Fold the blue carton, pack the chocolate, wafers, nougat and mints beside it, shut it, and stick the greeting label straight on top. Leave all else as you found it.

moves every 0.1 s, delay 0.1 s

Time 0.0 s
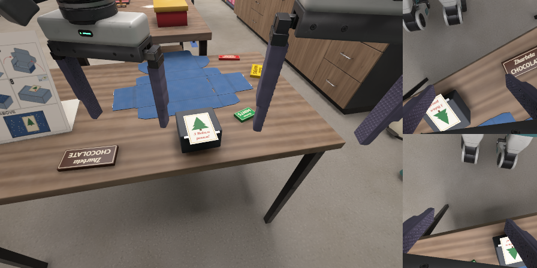C546 R536546298500600500402500518128e602492263 L465560319500600500402500518128e395504293 E510546

hold
R500498500 L500498500
R500492500e500492500 L500492500e500492500
R500485500e500484500 L500485500e500484500
R500479500e500479500 L500479500e500479500
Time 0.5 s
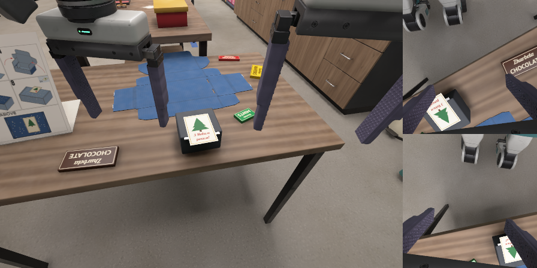C546 R536546298500600500402500518128e602493263 L464559319500600500402500517128e395505293 E510546

R500475500e499478500 L500474500e501478500
R500474500e499478500 L500474500e501478500
R500478500e500479500 L500478500e500479500
R500480500e500479500 L500480500e500479500
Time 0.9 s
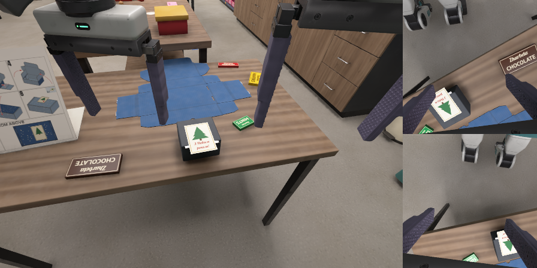C546 R537544298500600500402500518128e602493263 L464558319500600500402500518128e395505293 E510546

R500481500e500479500 L500481500e500479500
R500479500e500479500 L500479500e500479500
R500479500e500479500 L500479500e500479500
R500480500e500480500 L500480500e500479500
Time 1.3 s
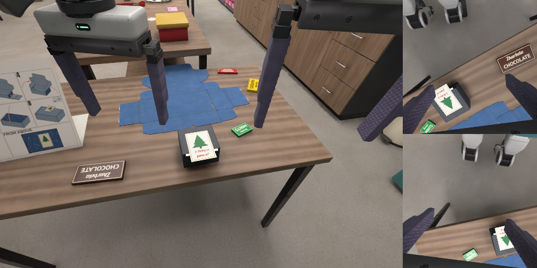C546 R536544298500600500402500518128e602493263 L464558319500600500402500517128e395505293 E510546

R500483500e501481500 L500483500e500481500
R500488500e501484501 L500488500e499484501
hold
hold
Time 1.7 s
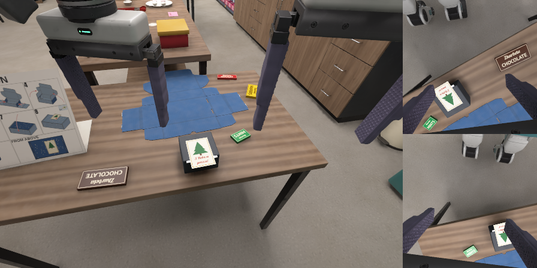C546 R536546298500600500402500518128e602492263 L465560319500600500402500518128e395504293 E510546

hold
hold
hold
B501500498
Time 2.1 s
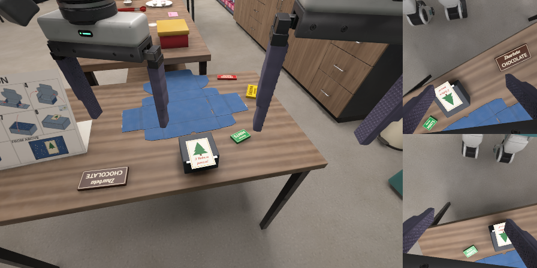C546 R536546298500600500402500518128e602492263 L464560319500600500402500518128e395504293 E510546

B509500488
B521499472
R502501502 L502501502 B534499455
B543498443
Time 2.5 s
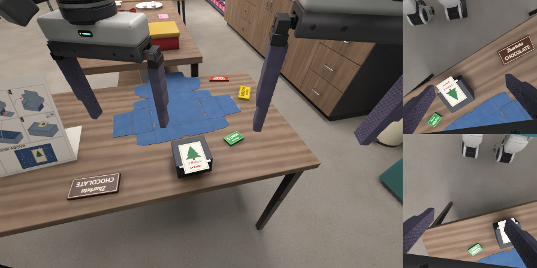C546 R537546298500600500402500518128e601492264 L465559319500600500402500518128e394504290 E510546

B547498438
L501500500 B544498441
B537498451
B525499467
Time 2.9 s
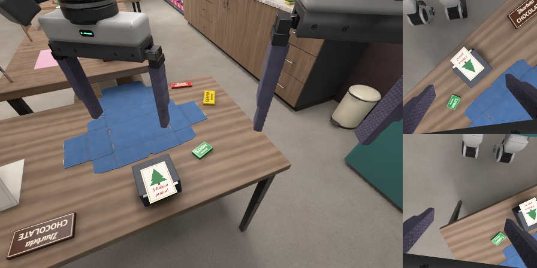C546 R537546298500600499402500518128e601492262 L465560319500600500402500518128e393504289 E510546

B511499486
R498499498 L497499498 B503500503
B505500517
L499499500 B511500529
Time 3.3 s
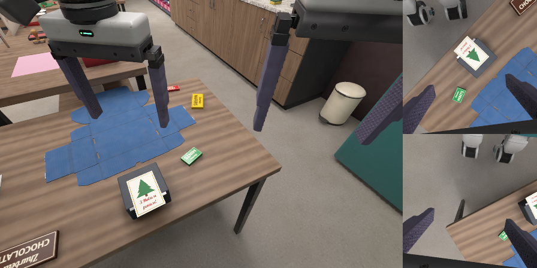C546 R537546298500600500402500518128e602492263 L464560319500600500402500517128e396504294 E510546

R500501503 L500501502 B518500540
B523501549
L499500500 B527502558
R498500500 B530502566
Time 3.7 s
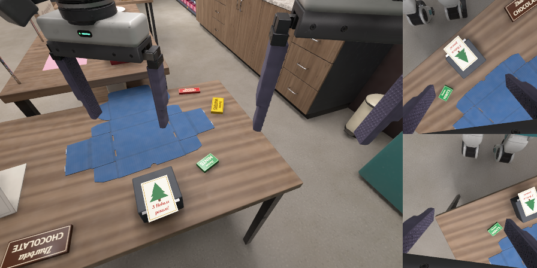C546 R536546298500600500402500518128e603492259 L464560319500600500402500517128e396504294 E510546

B533502572
B534502575
L499500500 B534502576
B534503576
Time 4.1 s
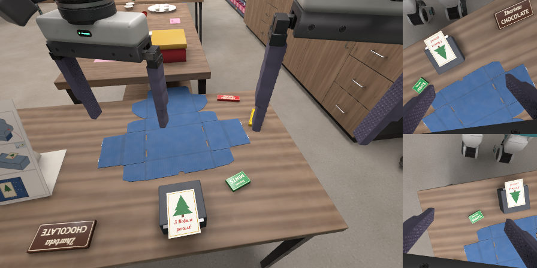C546 R536546298500600499402500518128e602492258 L464559319500600500402500517128e397504294 E510546

B533503574
B531502569
B528501563
B524501555
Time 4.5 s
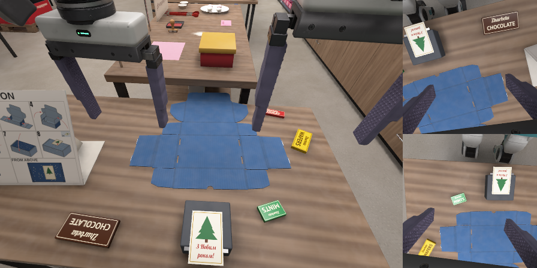C546 R536546298500600499402500518128e603492259 L464560319500600500402500518128e396504293 E510546

B520501546
B515501535
L501500500 B510500523
R501499499 B505500511
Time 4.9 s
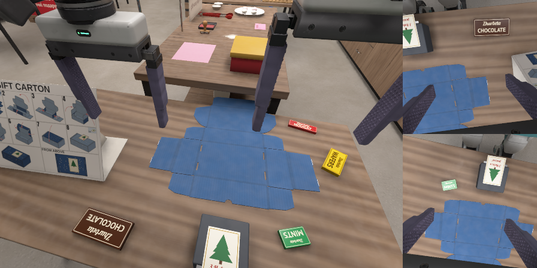C546 R536546298500600499402500518128e602492262 L464560319500600500402500518128e395504293 E510546

R502499499 L502499499
hold
hold
hold
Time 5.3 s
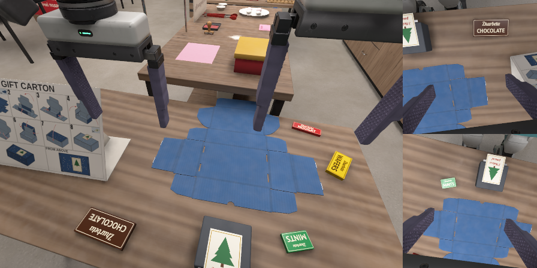C546 R537546298500600500402500518128e602492263 L465559319500600500402500518128e395504293 E510546

hold
E490508
E472523
E458536
E460534
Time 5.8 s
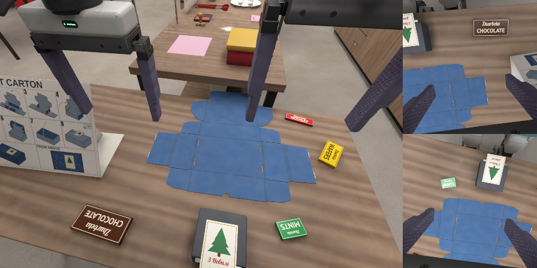C549 R532545301500600500401500512128e600491270 L459558317500600500401500511128e391503287 E507549

hold
hold
hold
hold
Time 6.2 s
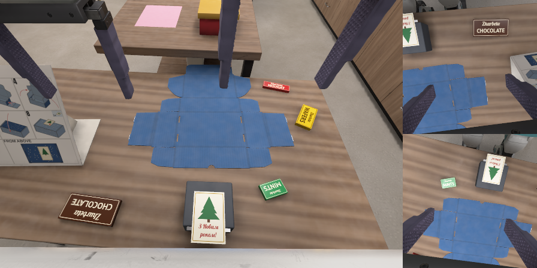C554 R524543305500600500400500500128e595490283 L450557314500600500400500500128e386502276 E500555

hold
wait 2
R497511499492513506460 L506510497493487493460
R494521497484526512460 L513520495486474486460
R494524499480531514460 L516523496483468485460
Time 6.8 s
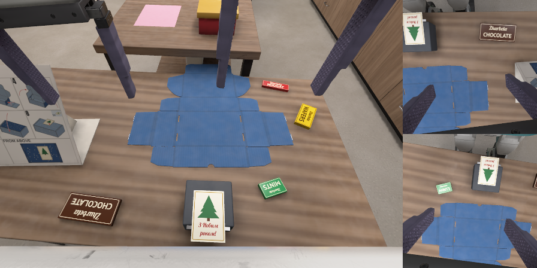C554 R523547305494599492401495513128e596491284 L451560313508600494401507486128e385503276 E500555

R493522499479531513500e522526500 L516520496482468486500
R492520500479531512460e520524498 L517518497482468487460
R491519502478531511460e520526497 L517517499481468487460
R492518503477531511460e520525495 L516516501480468488460
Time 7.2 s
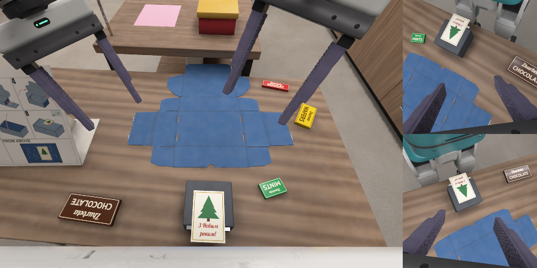C555 R520556305466590471421489560088e605502284 L459568312535591478422515439088e381512276 E500555

R492517505477531510464 L516514503479468489460
R491516506477530509500 L516513503479469489460
R492515507476530508500 L515513505478469490473e491514491
R492514509476530508500 L515513507477470490500
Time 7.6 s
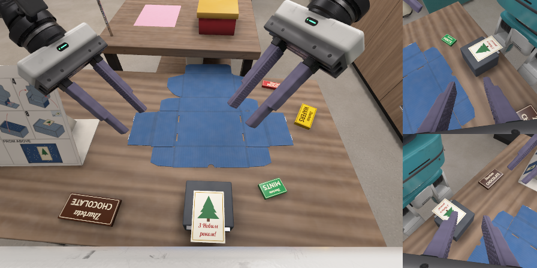C555 R516564307439571464457508590044e613514282 L466575313561575474462499407048e377520273 E500555

R493515511475529508500 L515513509477470491500
R494515512475529508500e513516488 L513513510476470491500
R495515513474529507500e513516487 L512512511476471491500
R495514514474528506500e513517486 L511512512476471492500
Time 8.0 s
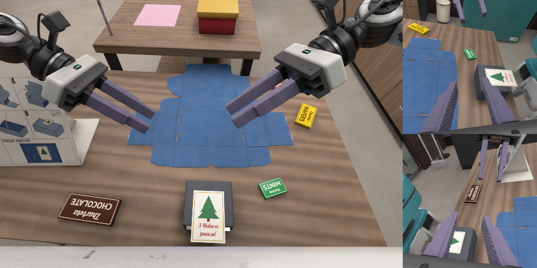C555 R513570312418550474496542591044e619523277 L472580317581556483504466406044e374526269 E500555

R497514515474527506500e510515488 L511513513475472492500
R498515516474527506500e508513489 L510514514474472492500
R499515518474527506500 L508513515474472492500
R500516517473527506500 L507514514474473492500
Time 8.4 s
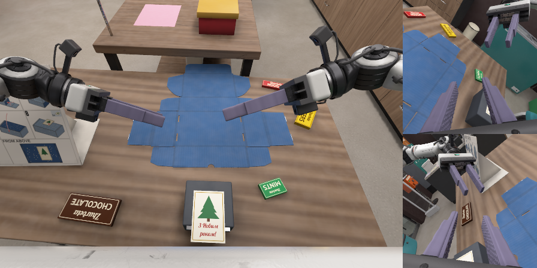C555 R512576319407535493524575562044e624529272 L476586323590543501533432435044e372531267 E500555

R501517517473527506500 L506514515474473492500
R502517517473526506500 L506514515474474493500
R504517517473526506500 L504515516474474493500
R506518517473525505500 L503516515474474493500
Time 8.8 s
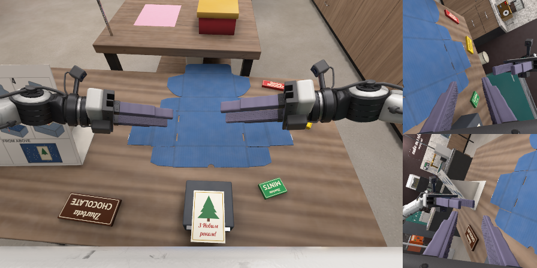C555 R512584327406529518532594514044e627534268 L479592329590537522541410482044e371535265 E500555

R507520516473525504500 L502516514473474493500
R507520515473525504500 L501516514473475494500
R508521514473524505500 L501517512473475494500
R510521513473524504500 L500518511474475494500
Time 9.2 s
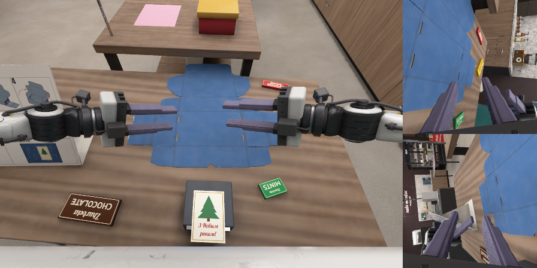C555 R515593333415535540521591464044e627537266 L480600336582541540528410534044e372537267 E500555

R510521511473524504500 L498519510474475495500
R511521509473524504500 L498518508474475495500
R511520507475523503500 L497516507476477496500e508502511
R507512504485514501500 L498510503485486498500
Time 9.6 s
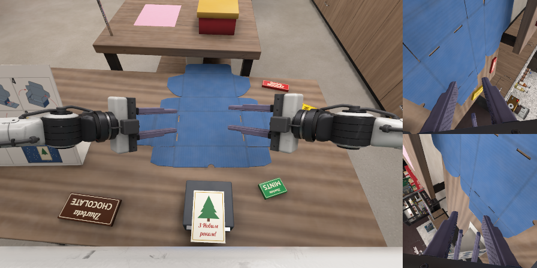C555 R520602338429549551495569427044e626537267 L479607339569552550500431572044e374538271 E500555

R502503501495505500500 L499504501
hold
L500500500500500500500
R500500501
R501501501499501500500 L500501500498498500500
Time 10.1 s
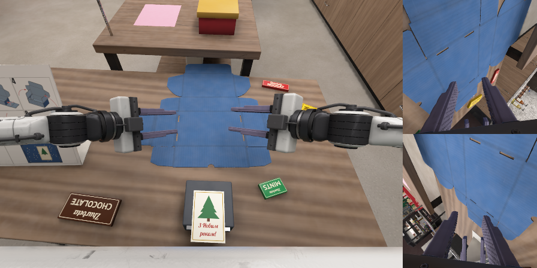C555 R521604338434554552489562422044e626537269 L479609340565556551493438578044e376538273 E500555

R506509502489510501500 L498507502490490499500
R511517503479520502500e496504506 L497513503480480497500
R513520502475524502500e494503509 L496516501475475497500
R514521500475525502500e493500511 L495517499475474498500
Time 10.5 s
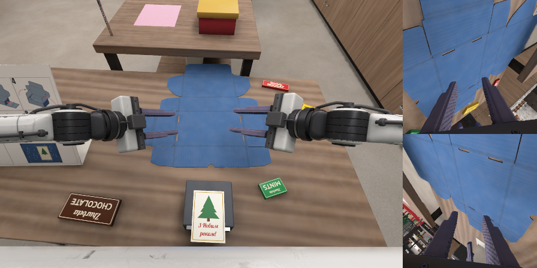C555 R524609339443563552471544415044e624538271 L478613341556565551474455586044e379538277 E500555

R515519499476526502500e492498512 L494516498476474499500
R515518496475527501500 L494515496476473499500
R515517494476527500500 L494513493476473500500
R515516492476527499500 L494512491476472500500e516496516
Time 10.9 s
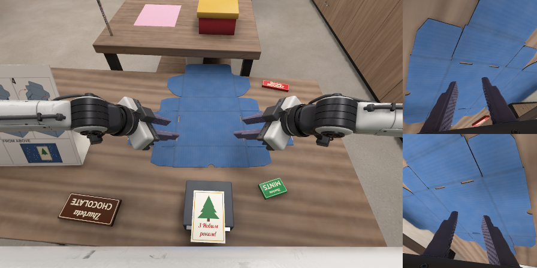C555 R530616339458578546441515421044e621537275 L476619340541580545444484581044e383539282 E500555

R514514490476528499500 L494511490477472501500e517495516
R514512489477528498500 L494509489478472502500
R514511487477528498500 L494507486478471503500
R514509485477529497500 L495506484478470504500
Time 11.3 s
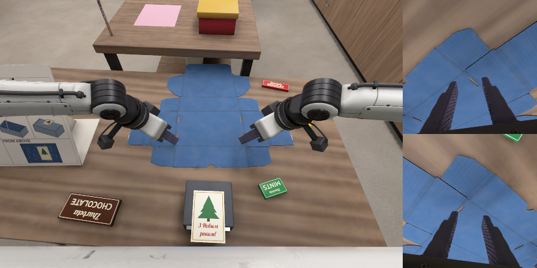C555 R536622334476593529413493451044e616537281 L473624335524593528415507552044e391538289 E500555

R513507482477530496500e487496513 L496503482478470504500
R510504482479527496500 L497501482479472504500
R506502489487516497500 L498500489487483503500
R502501496 L500500496
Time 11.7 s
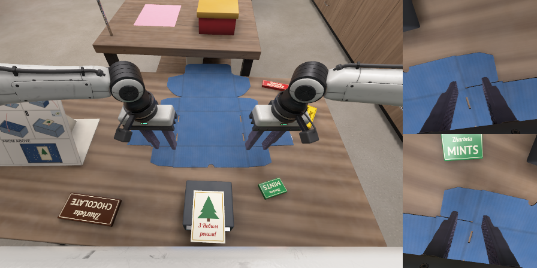C555 R542625327488599504401488496044e611536286 L471626328512599504401511506044e398538294 E500555

hold
R500500500500500500500
R500502501 L500502500500500500500
R500515502 L500516501e502503501
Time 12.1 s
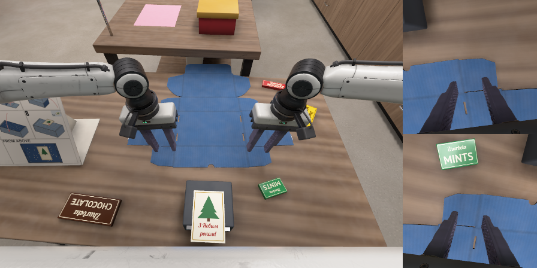C555 R542625326489599500401489501044e610536287 L471625327510599500401510501044e399538294 E500555

R500528502500499500500 L499528501
R501527501 L499527500
R500518501 L500518500
R500508500 L500508500
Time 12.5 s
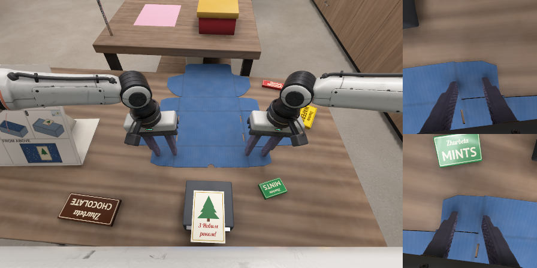C555 R543634326490599499401490500044e608540288 L471634327510599500401510501044e401542295 E500555

R499507499 L500508499
R496506493 L497508493
R492506485 L492508484
R486506472 L486508472
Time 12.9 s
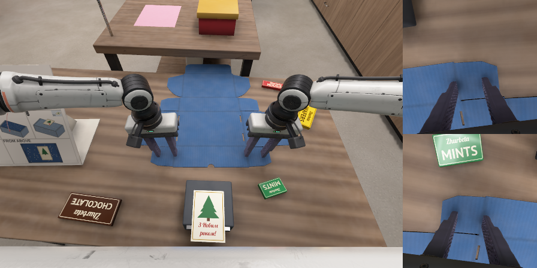C555 R542635326491600501400491500045e608541288 L470635326510600502400510501044e399542294 E500555

R482507464 L482508464498499499500
R484507468e501502499 L484508467
R488506475 L488508474
R493500484 L492501484
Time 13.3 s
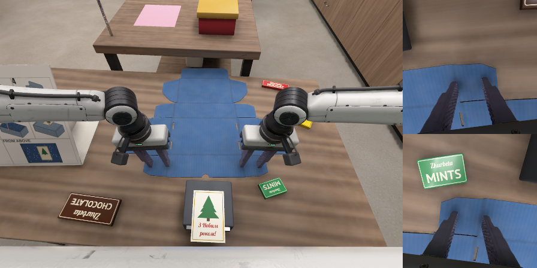C555 R537635316491600502400491499044e608541289 L465635317510599502401510501044e393542290 E500555

R497493491 L494494490
R508486498 L489487497
R518481500 L482482500
R523482499 L478482499e484486486
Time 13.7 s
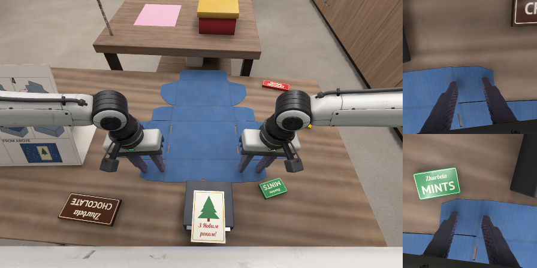C555 R538631312490599500401490500044e612539285 L460631312510599501401510500044e386539284 E500555

R521484499 L479484500
R513490500 L487491500
hold
L500500500
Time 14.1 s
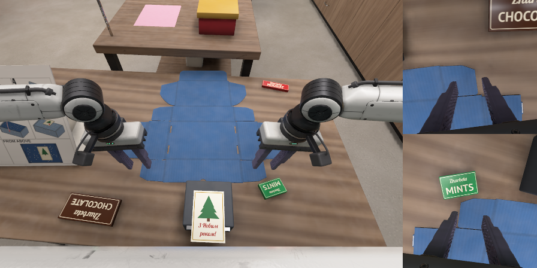C555 R545626312489599500401489500044e617536281 L453626312511599500401511500044e382536281 E500555

hold
R498503501 L502501500
R487516505 L509508503
R476529508 L517515505
